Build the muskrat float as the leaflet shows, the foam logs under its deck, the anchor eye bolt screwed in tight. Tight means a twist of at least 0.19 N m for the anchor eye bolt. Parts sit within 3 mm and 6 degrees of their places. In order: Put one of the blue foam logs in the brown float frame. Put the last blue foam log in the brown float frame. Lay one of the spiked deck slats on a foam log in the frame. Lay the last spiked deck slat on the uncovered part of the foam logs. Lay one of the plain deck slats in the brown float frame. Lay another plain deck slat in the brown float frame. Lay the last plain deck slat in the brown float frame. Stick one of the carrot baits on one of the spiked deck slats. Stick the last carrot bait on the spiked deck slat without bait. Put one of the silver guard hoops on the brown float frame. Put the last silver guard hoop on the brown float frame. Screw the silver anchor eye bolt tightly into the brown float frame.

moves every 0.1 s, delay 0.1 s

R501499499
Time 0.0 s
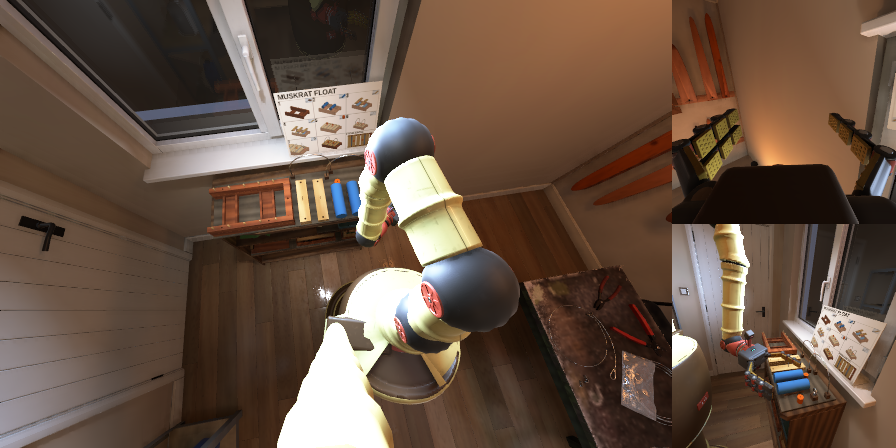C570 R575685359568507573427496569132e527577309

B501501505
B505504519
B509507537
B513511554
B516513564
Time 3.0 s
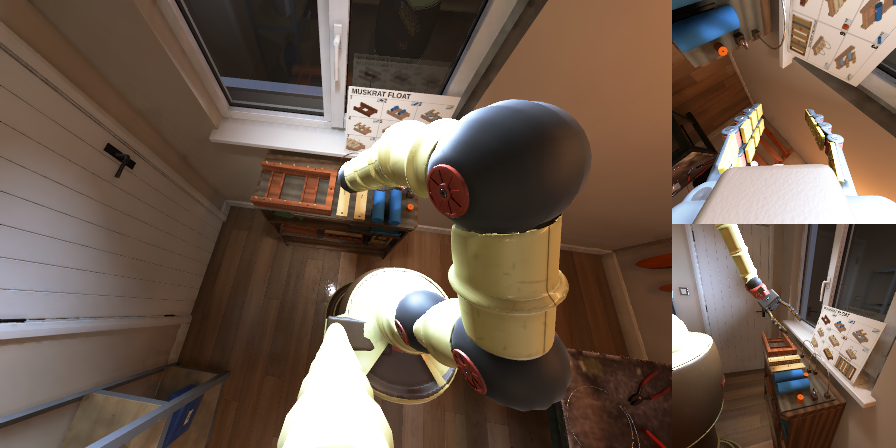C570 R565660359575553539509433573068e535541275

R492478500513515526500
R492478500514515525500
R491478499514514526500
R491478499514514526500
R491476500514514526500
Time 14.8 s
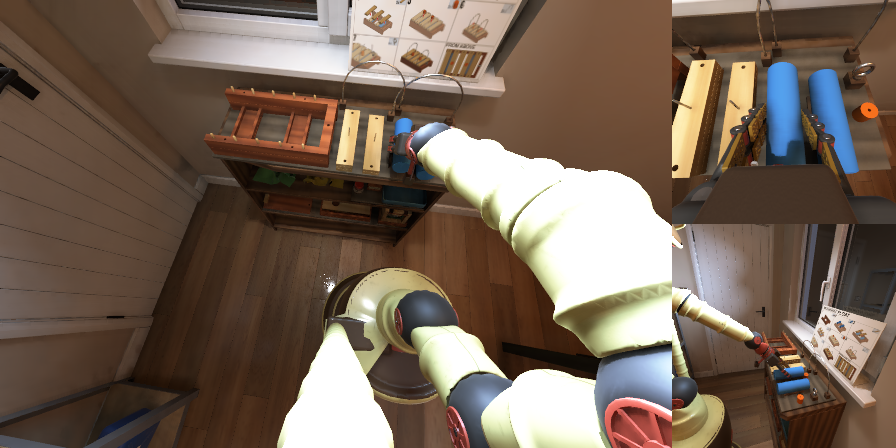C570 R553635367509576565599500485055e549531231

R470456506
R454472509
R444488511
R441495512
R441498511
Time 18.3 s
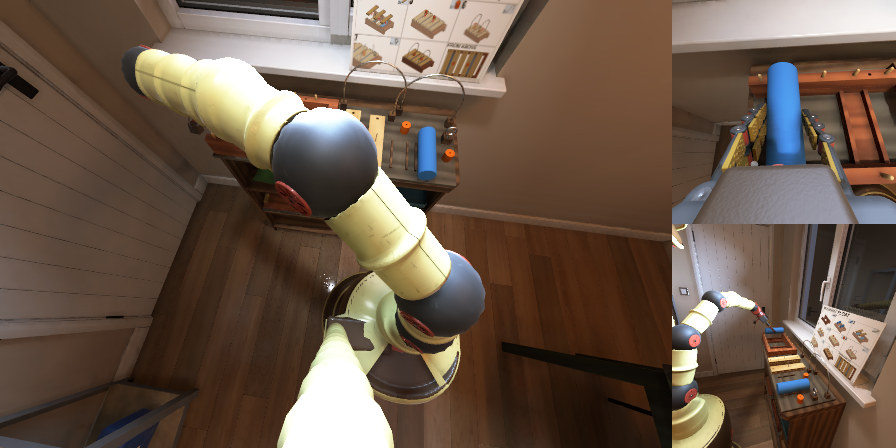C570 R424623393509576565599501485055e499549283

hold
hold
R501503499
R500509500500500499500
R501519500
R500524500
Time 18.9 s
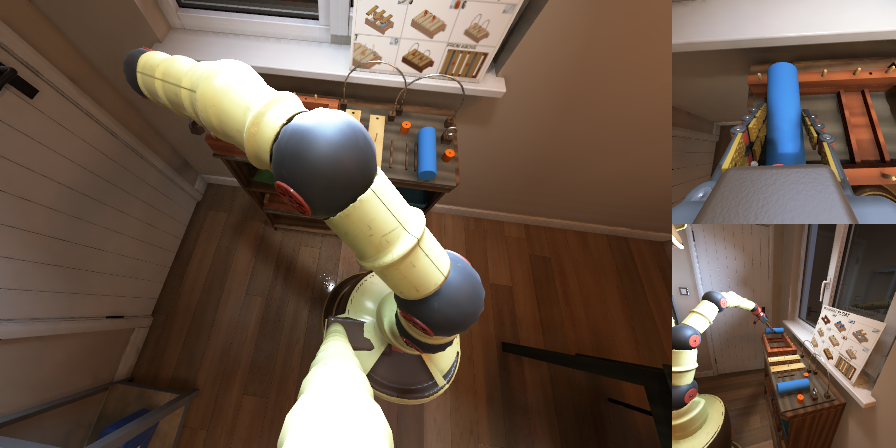C570 R424624393510576564599500485055e498550284

R501528499
R501527498
R502525498
R501518498
R501509499
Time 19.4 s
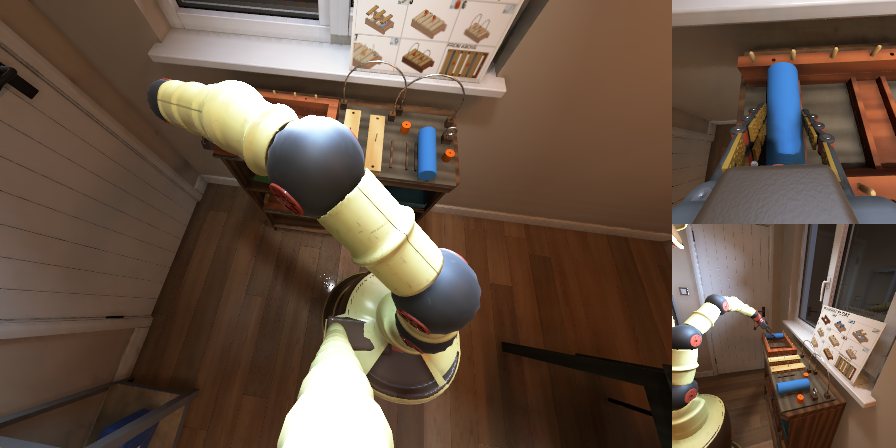C570 R424638394510576565599500485055e496554285

hold
hold
R501502499500500499515
R501502499500500499513
hold
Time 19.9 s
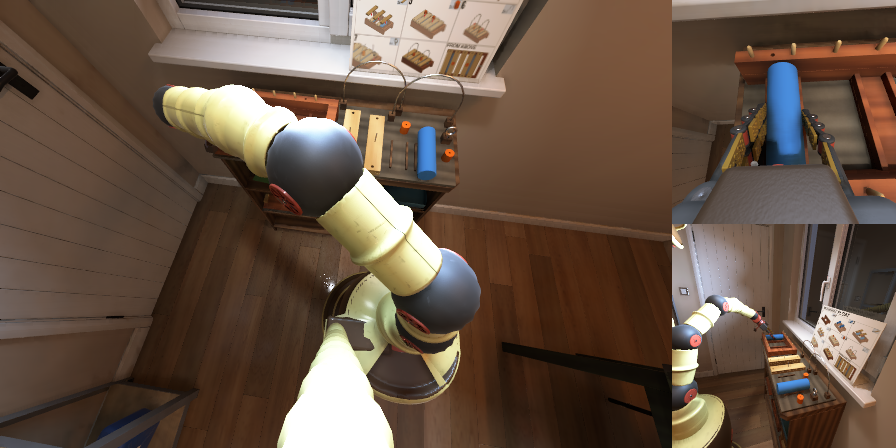C570 R424640394509575565599501485055e495555286

hold
hold
hold
hold
hold
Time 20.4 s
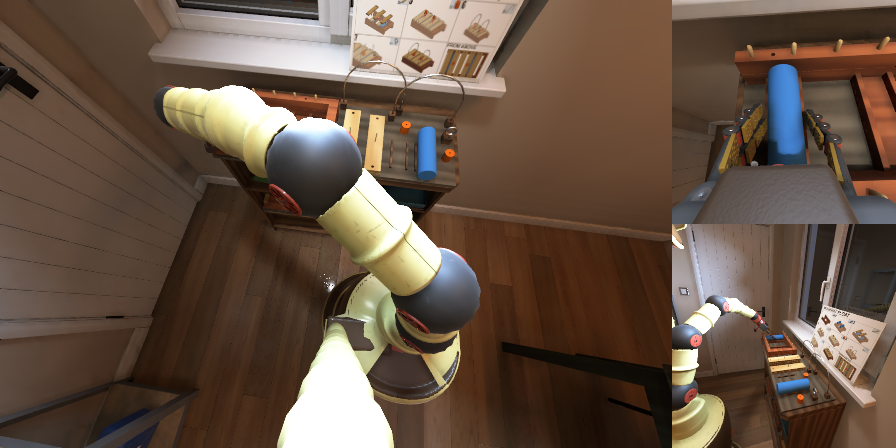C570 R424641394509575565599501485067e495555286

R501481498
R502462498
R503446498
R509451496
R526465494
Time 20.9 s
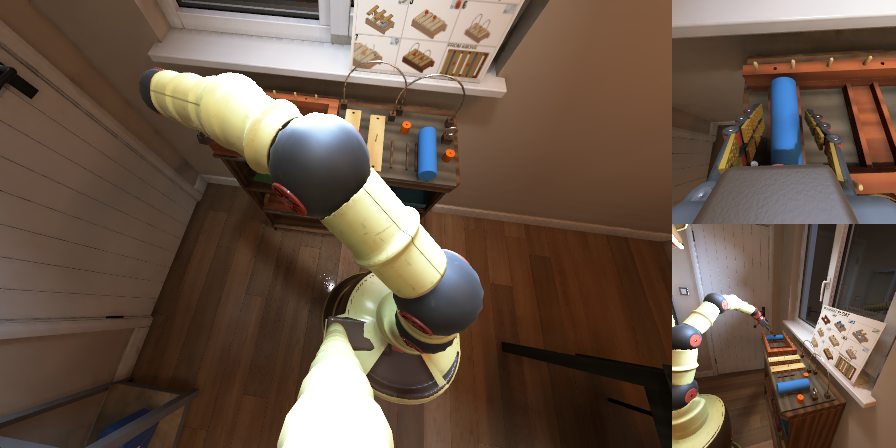C570 R425629393510575565599500485068e498551284

R544482491499500500500
R557492488
R559496486
R559498486
R558499487
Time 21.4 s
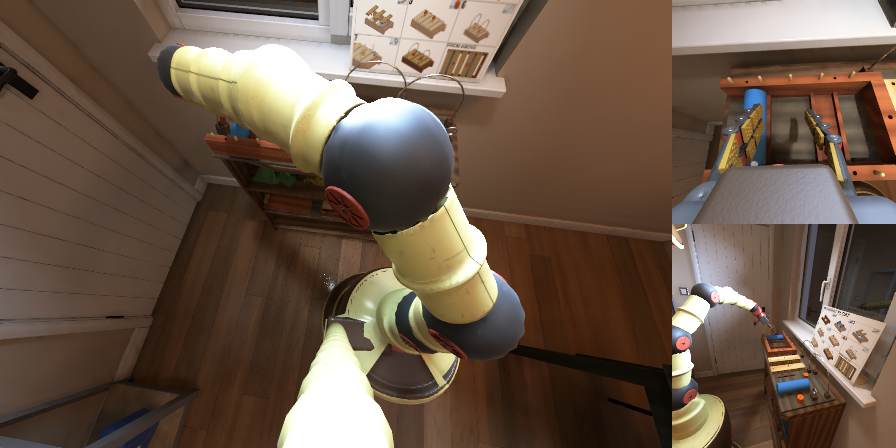C570 R445620389509576565599501486068e514540275

R558498487
R558498487498500500500
R558498486
R558497486
R558498486499501499500
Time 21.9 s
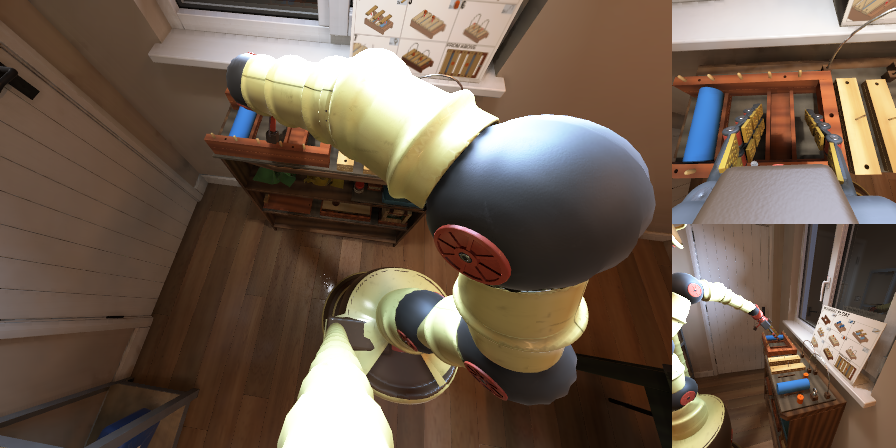C570 R477620382508577564599501486068e536532260

R558498487
R558498487
R559498487
R559497487
R558498487499501500500
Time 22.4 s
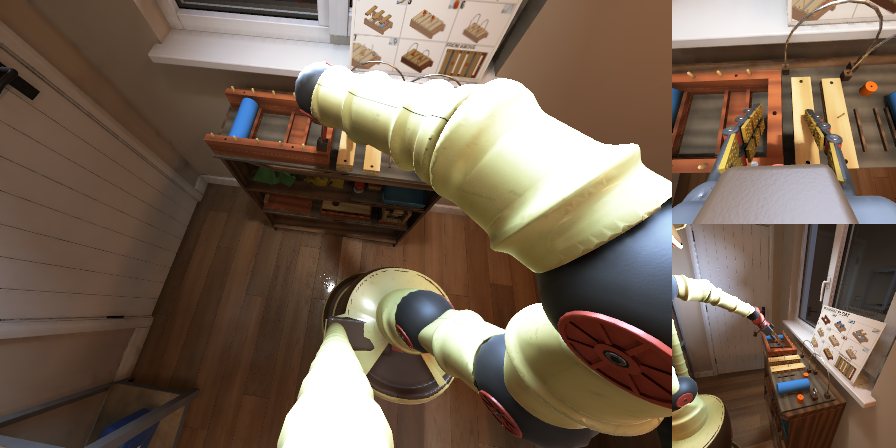C570 R503620376508577563599500486068e546530248

R558498487
R558498487499501499500
R558497487499501499500
R558497487
R559498487
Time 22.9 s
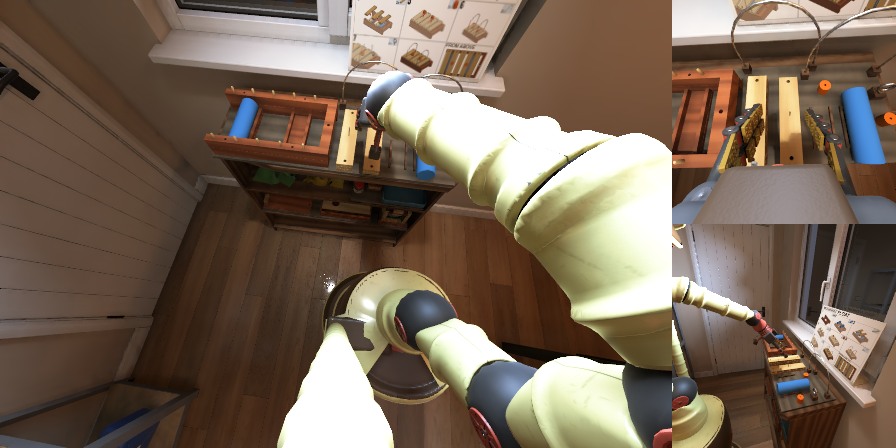C570 R531620370508578562599501486068e552530233

R559498487
R559498487499501499500
R558500487
R553507489
R544517490
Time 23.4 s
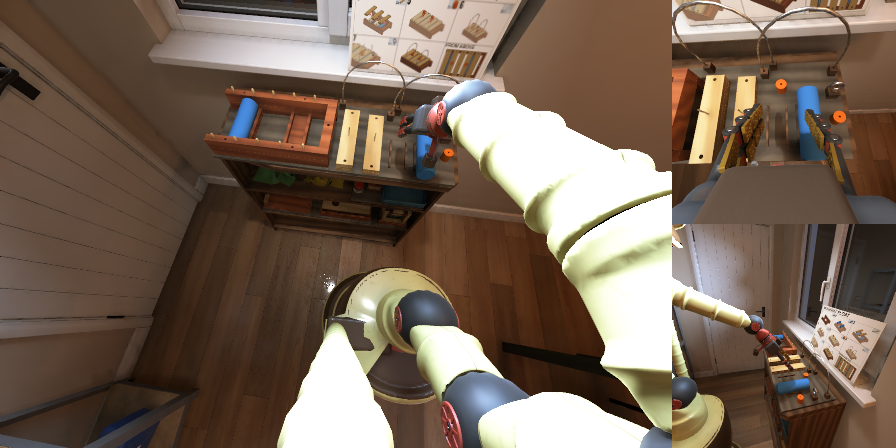C570 R560620364508578562599501486068e548529224

R526520494
R511518497
R502511499
R501505499
hold
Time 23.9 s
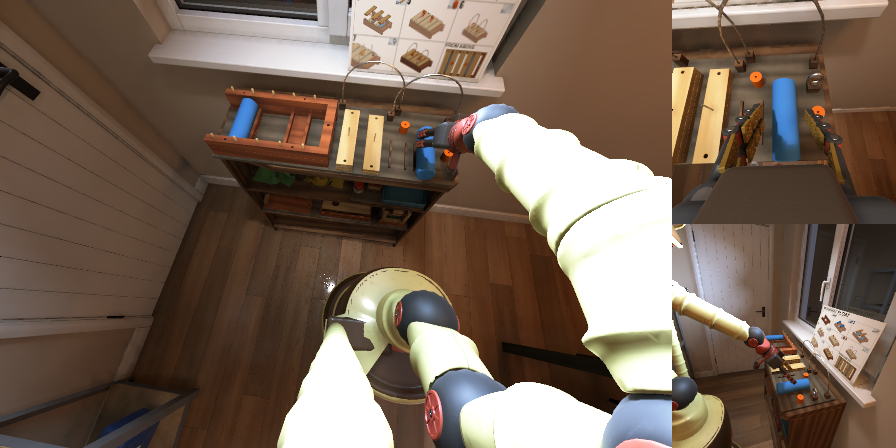C570 R572628361509579561599500486068e545530227

hold
R500499499
hold
hold
R501498499
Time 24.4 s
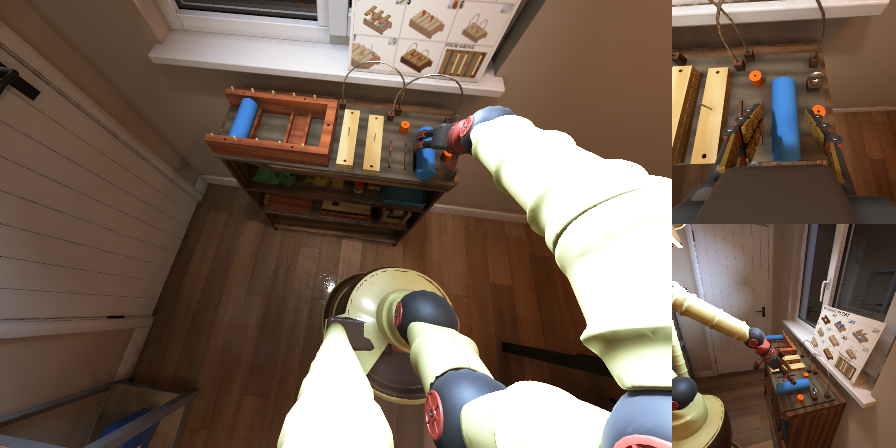C570 R572629361509579561599500485068e545530227

R501499499
R501506500
R502515501
R502521503
R502523503
R501525503
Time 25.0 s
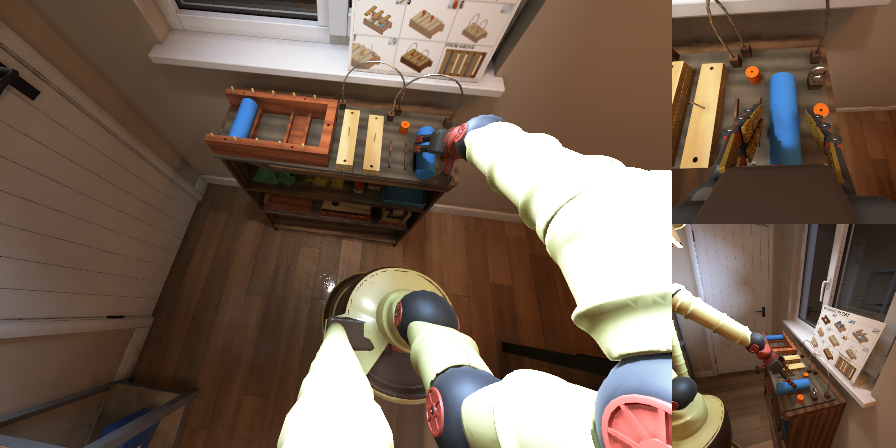C570 R572635363509579561599500485068e546530231

R501523503
R501515502
hold
R501498499500500500500
R501497498500500500481
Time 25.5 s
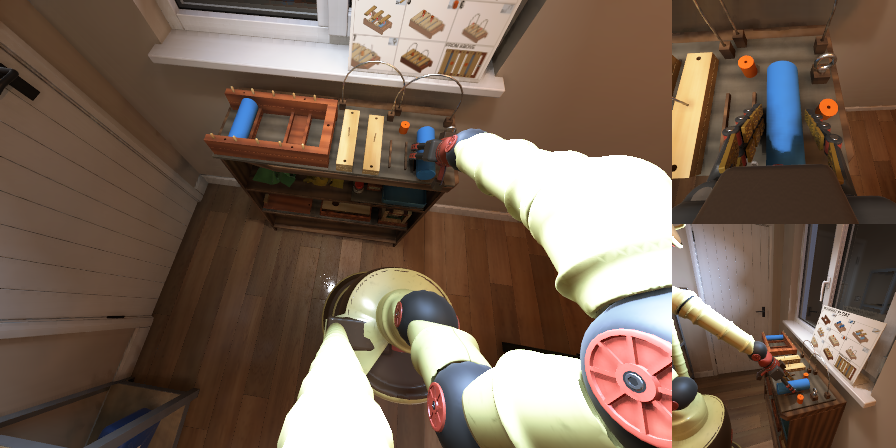C570 R572643364509579561599500485068e548531237

hold
R500499499
hold
hold
hold
hold
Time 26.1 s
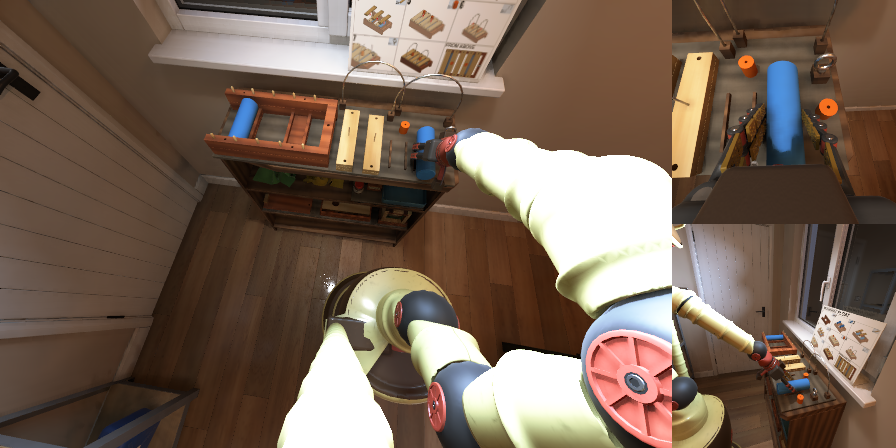C570 R572643364509579561599500485055e548531237

hold
R501498499500500500492
hold
hold
hold
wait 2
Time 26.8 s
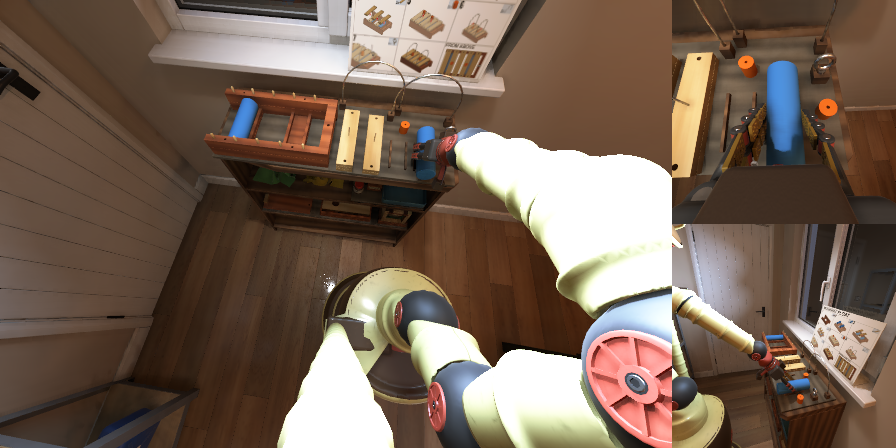C570 R572643364509579561599499485055e548530237

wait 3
R500500499
hold
hold
R501477500
R499454500500500501500
R494440501
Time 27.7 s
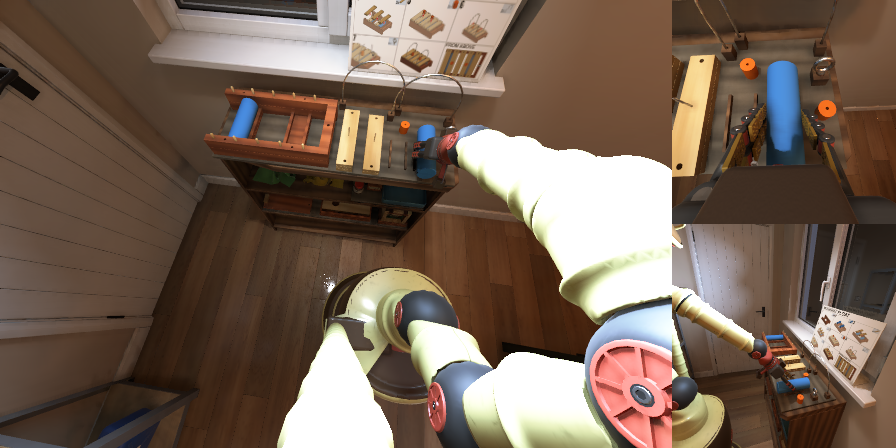C570 R572635364509579561599500485055e547530233

R485446502
R469461507
R455476511
R446490512
R443495512
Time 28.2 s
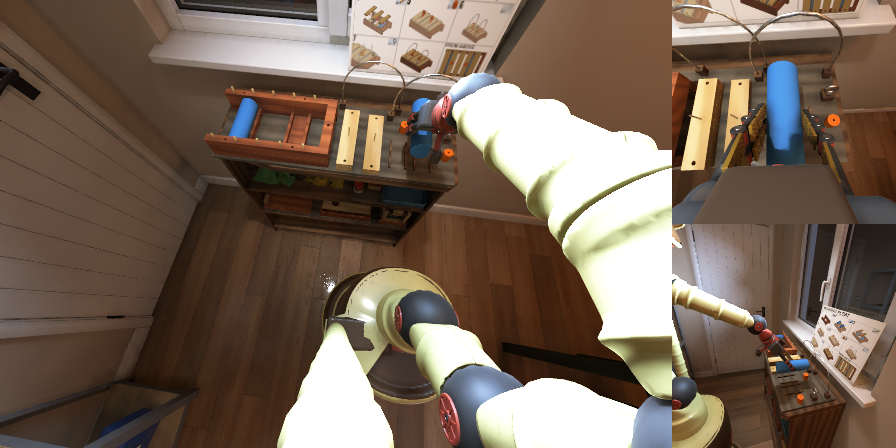C570 R558619367510579560599499484055e548528227

R443498511
R443498511
R443499510500499501500
R443499510
R443499511
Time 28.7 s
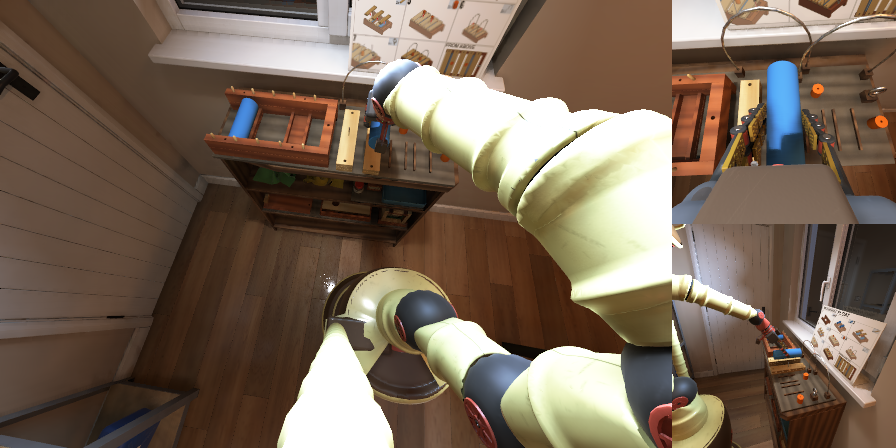C570 R530618374510579561599499484055e551528236

R444500511
R444499511
R444498511
R444498511
R445499511
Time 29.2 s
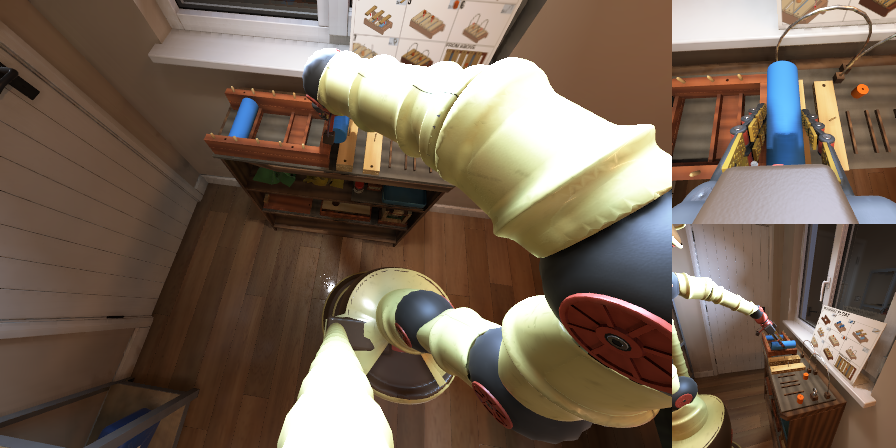C570 R498619380510579560599499484055e543529254

R445499511
R445499511
R447500510
R453502509
R470506505
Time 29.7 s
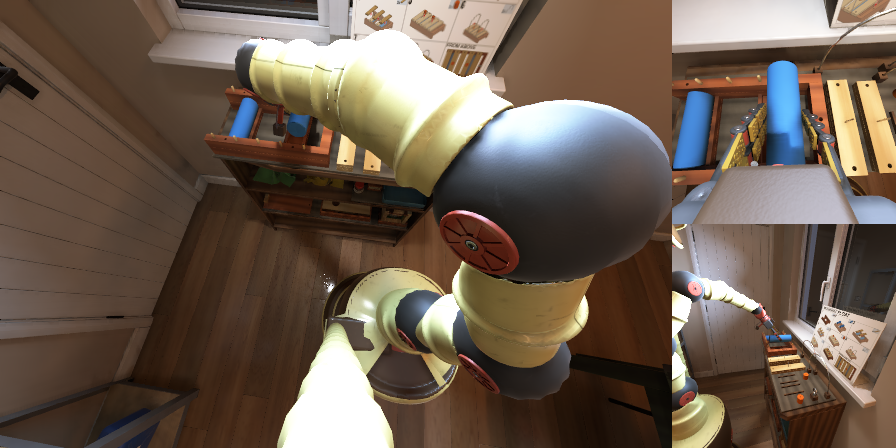C570 R474619386510579560599499484055e532532265

R487508502
R499506499
R502501498
hold
hold
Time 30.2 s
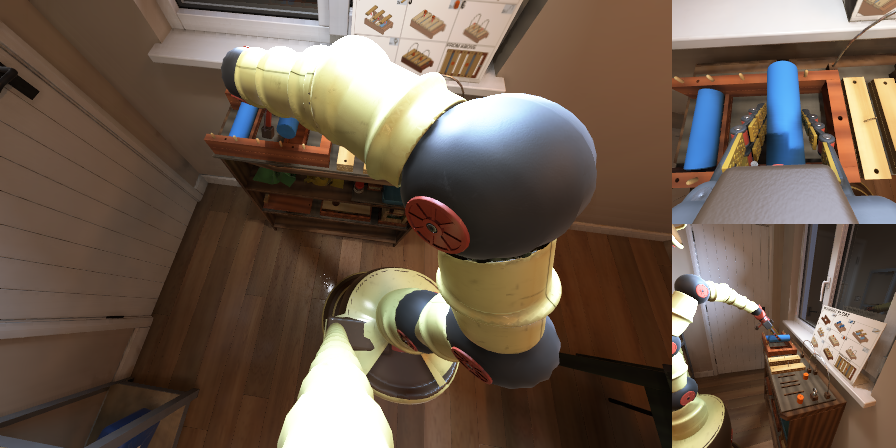C570 R468623387509579561599500485055e527534269

hold
R501503499
R502509498
R502518498
R501525498
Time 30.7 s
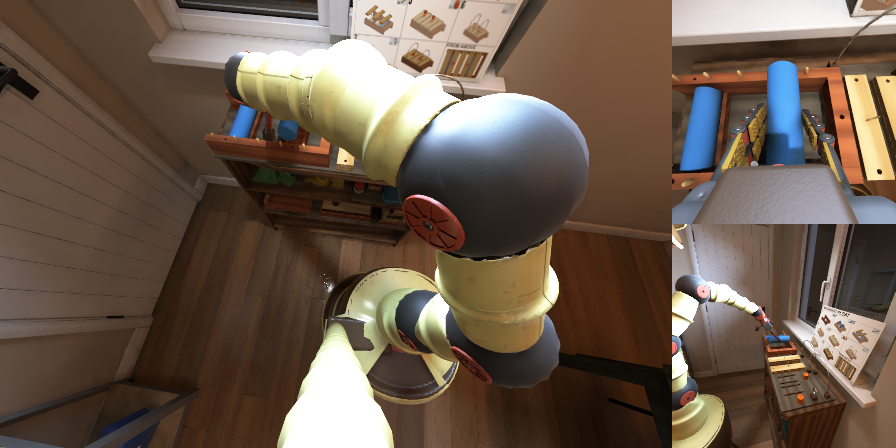C570 R468625387509579561599500485055e526535269

R501529498
R501529498
R501524498
R501518499
R501509499
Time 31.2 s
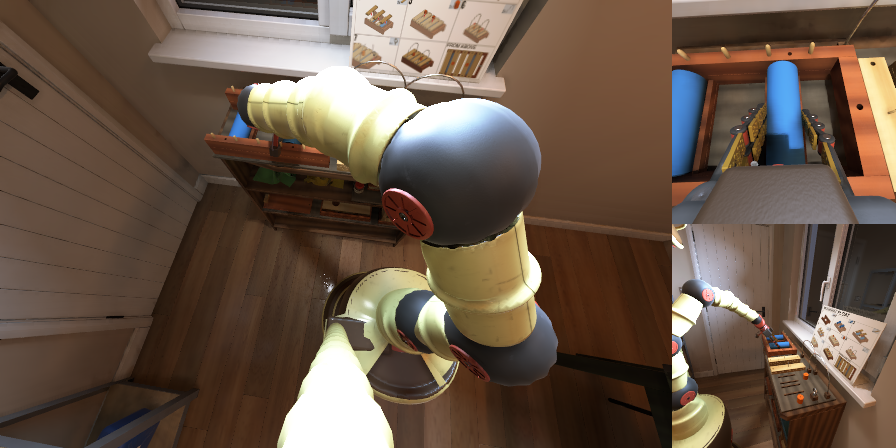C570 R468640387509579561599500485055e524538272

hold
hold
R501503499500500499515
R501503499500500499513
hold
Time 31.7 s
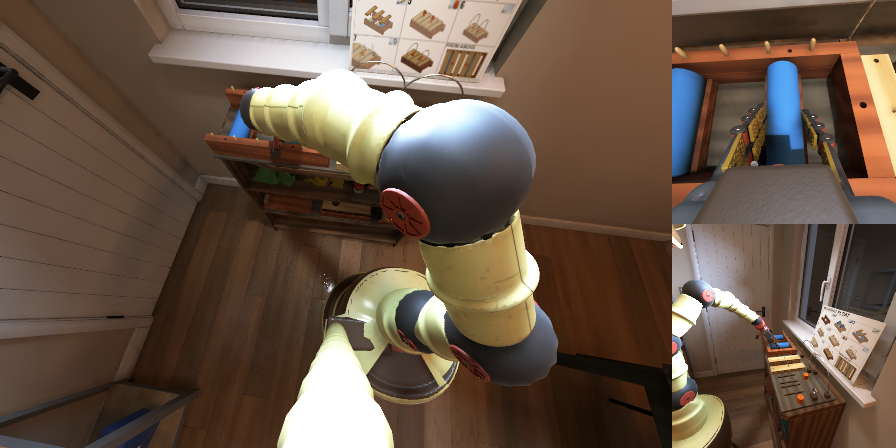C570 R468640387508578562599501485055e523539273

hold
hold
hold
hold
R502501497
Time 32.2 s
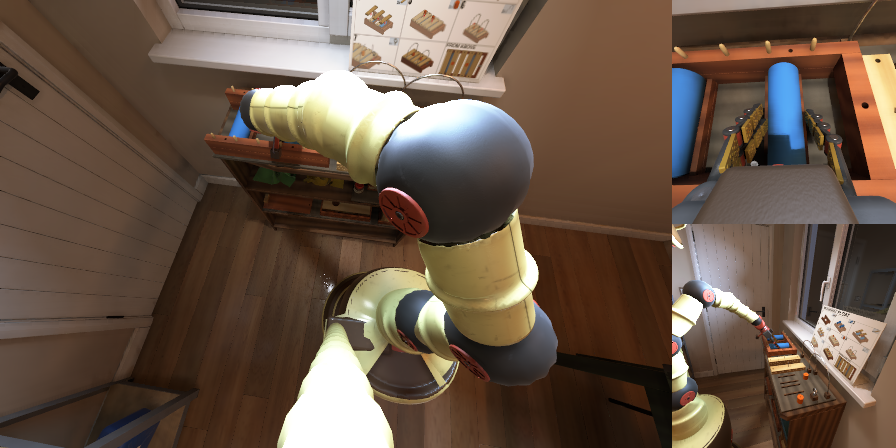C570 R468641387508578562599501485067e523539273

hold
hold
hold
R501484498
R501466498
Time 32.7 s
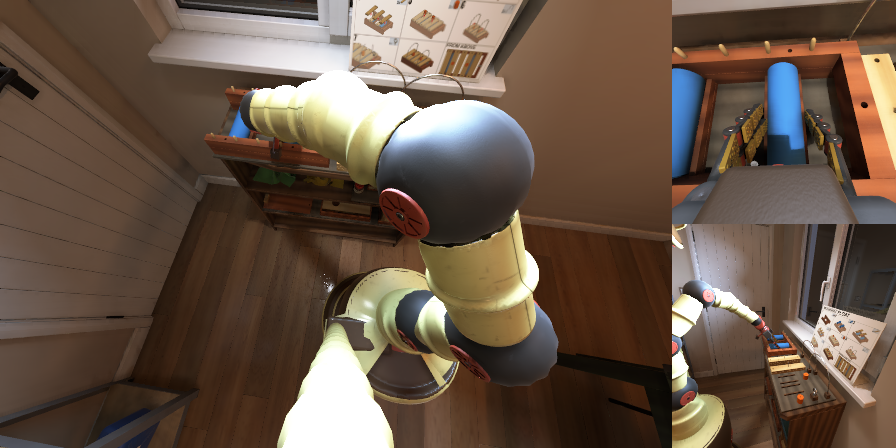C570 R468641387509578562599501485067e523539273

R501452499
R506454497500500500492
R520466494
R535478490
R547489487500500499500
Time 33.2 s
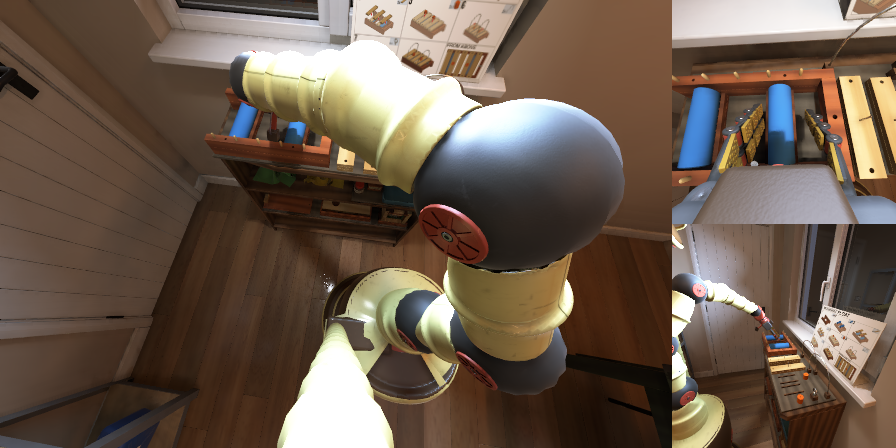C570 R475622385509578561599501485063e532533265

R551494485501500499500
R552499485
R552499485
R551501485
R548506486501501499500
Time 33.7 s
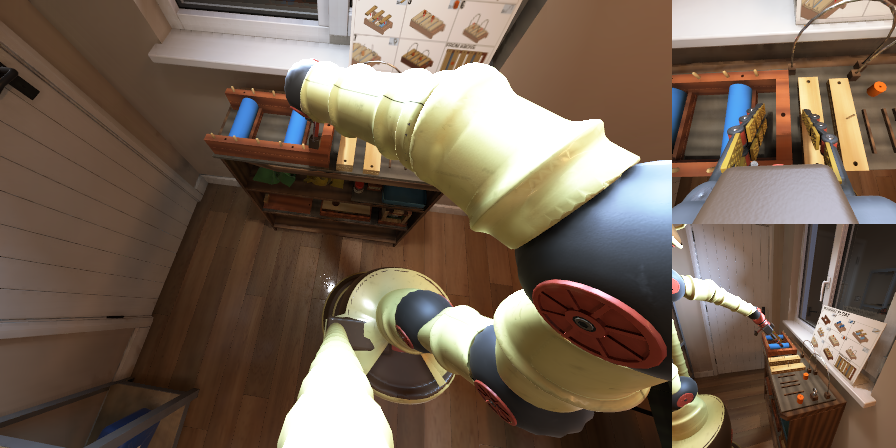C570 R498621378509578562599500486060e542530253

R536518489
R523529493
R510529497
R504522498
R501510498500500500500
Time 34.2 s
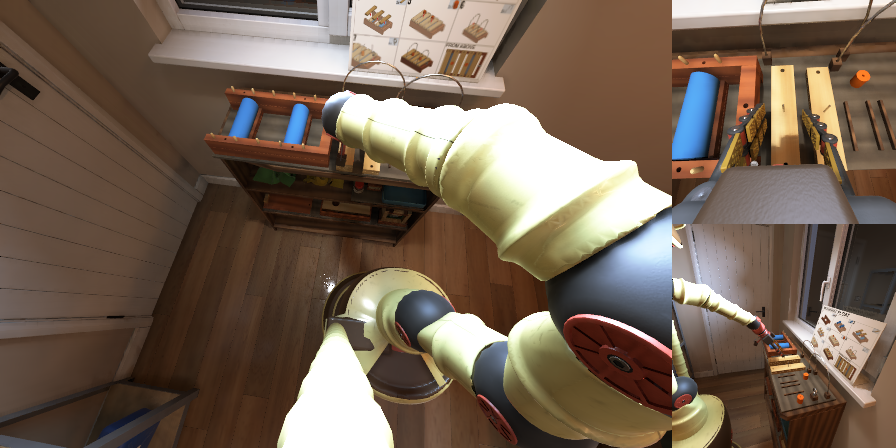C570 R511632375510577563599500485060e547531248

R501504498
hold
hold
hold
R501504504
R502510509
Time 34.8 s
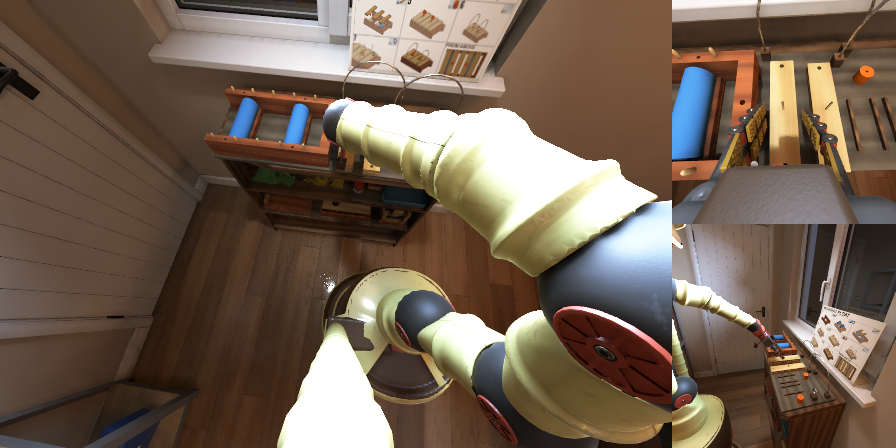C570 R511635375510577563599500485060e546532249

R503517514
R503517514
R503511508
R501502502
hold
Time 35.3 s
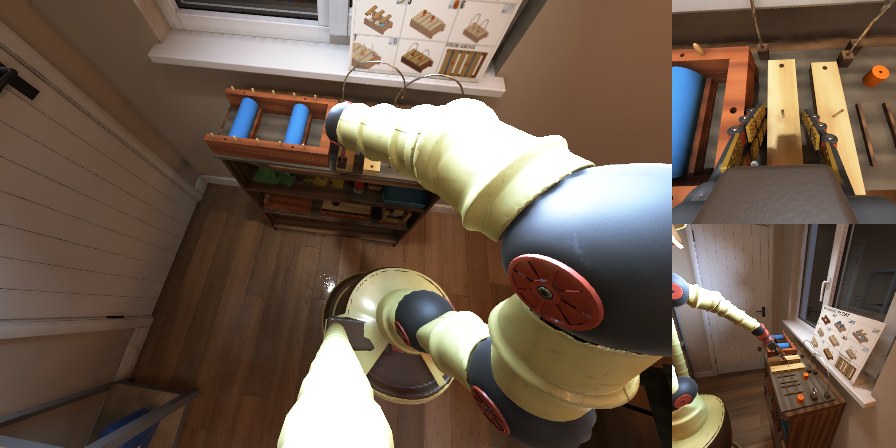C570 R512642380510577562599500485060e543534256

R501498498500500500481
R501499499
hold
hold
hold
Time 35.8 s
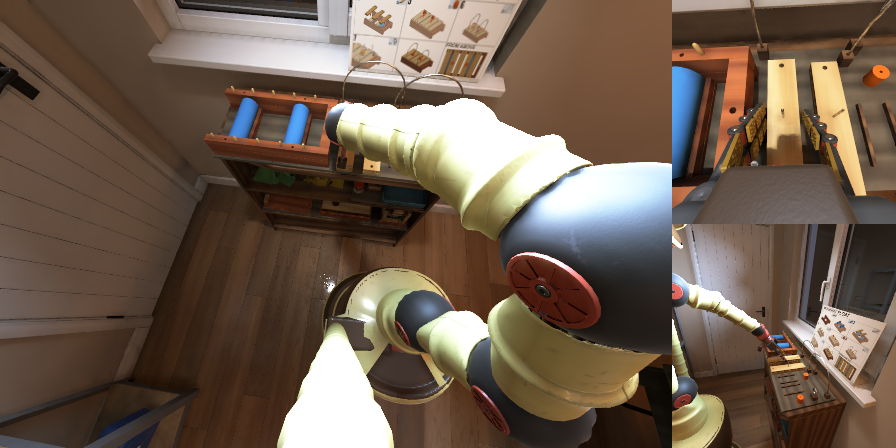C570 R512642381510577563599500485059e543534256

hold
hold
hold
hold
hold
R501475499
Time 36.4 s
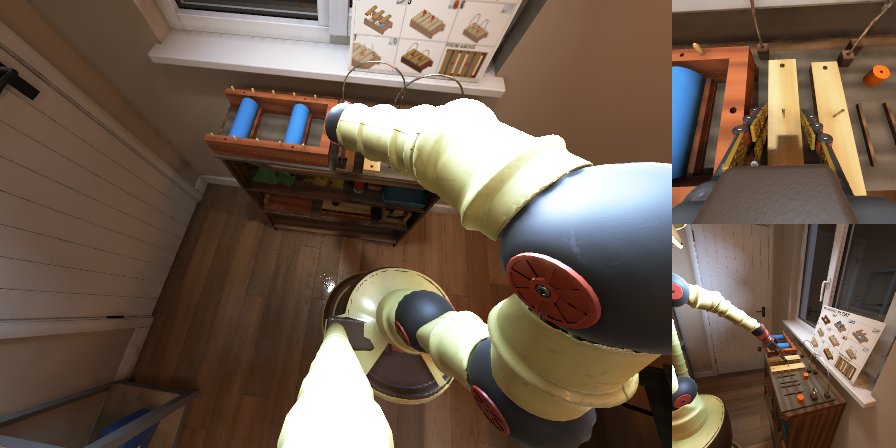C570 R512642381510577563599500485051e543534256

R499453500
R489442501
R478453502
R461470506
R449486508
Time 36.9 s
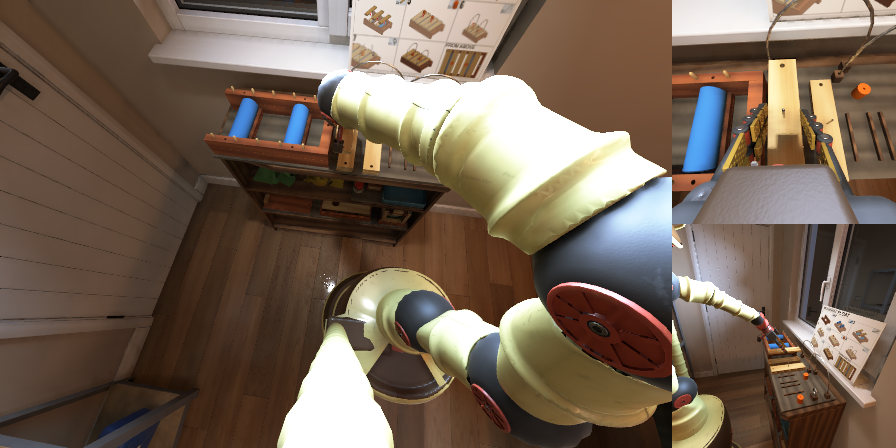C570 R506622382510577562599500485051e543530253

R443497508
R443499508
R444497507
R444497507
R443497507
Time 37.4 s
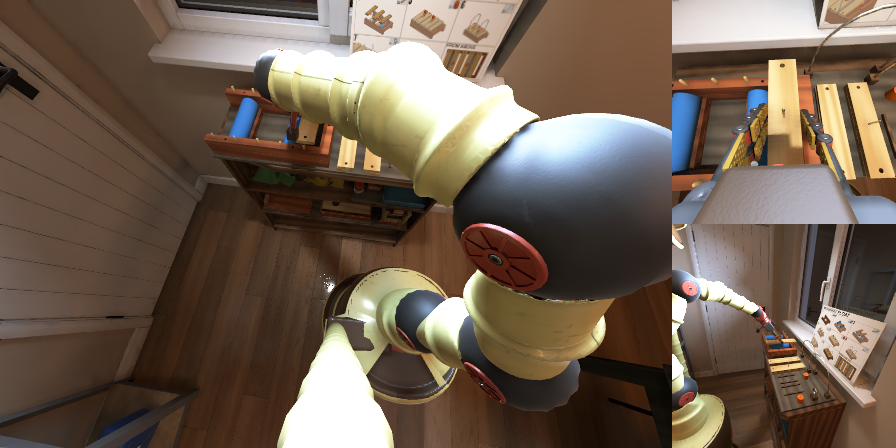C570 R480621386511578562599499485051e533532264

R443499507
R443499507
R444498507
R444497508
R445499507
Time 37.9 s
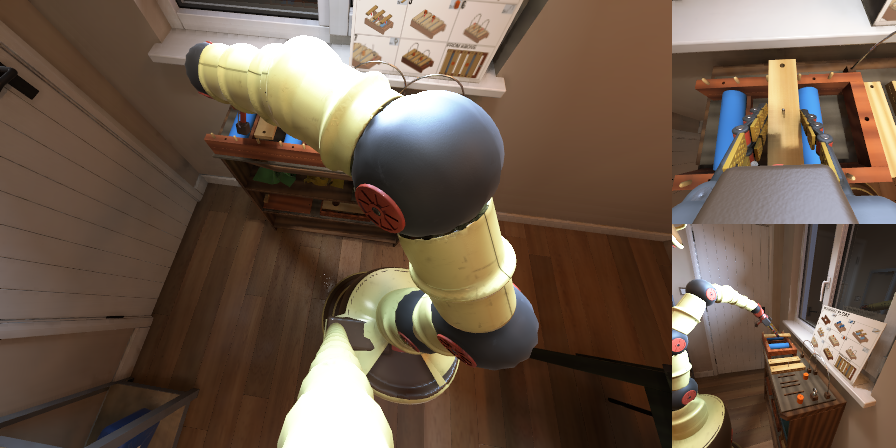C570 R449621390510578562599499484051e512541277

R451504506
R462508505
R479506502
hold
hold
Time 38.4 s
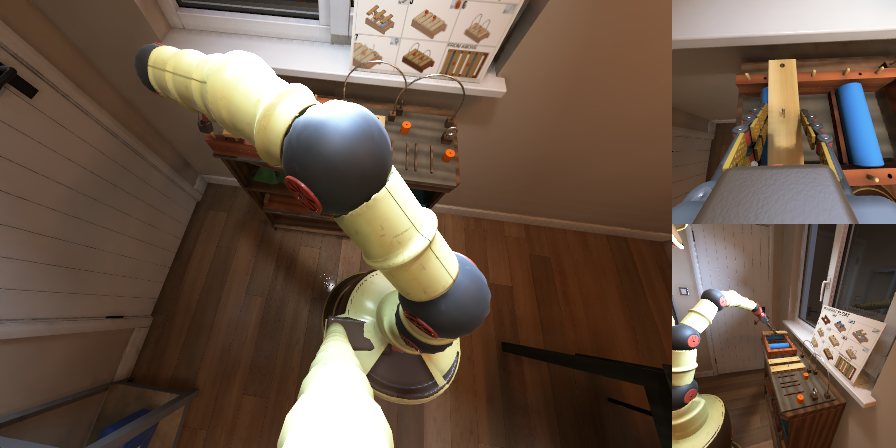C570 R430624393511578562599499485051e502548283

hold
R501499499
hold
hold
R501498499
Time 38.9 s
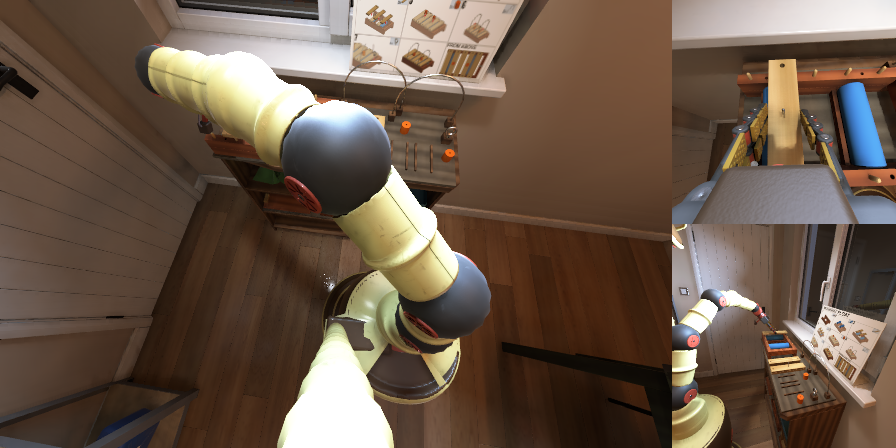C570 R430624393510577563599500485051e502547283

hold
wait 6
R500500499
R500503499
R500506499500500499500
R500508499
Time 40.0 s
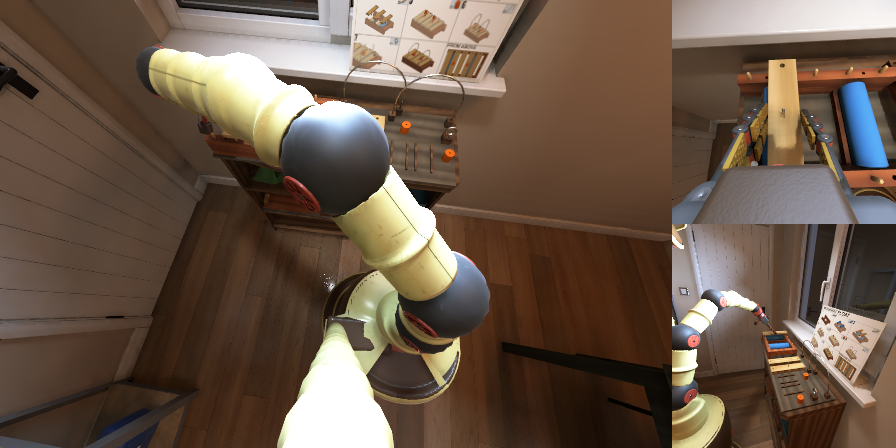C570 R429626393510577563599500485051e501548283

R501512499
R501514499
R501510498
hold
hold
